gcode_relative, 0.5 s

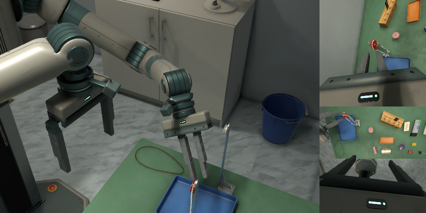R 634 -81 474, 0 0 -100, 0 -100 0, 128. L 803 144 279, 56 -36 -75, -82 -38 -43, 24. Camera 1110 -456 1083, -45 62 -64, 81 59 0

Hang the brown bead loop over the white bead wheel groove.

T2 G91 G1 X-36.5 Y13.7 Z10.7 A0.0 B0.4 C0.5 S24.3
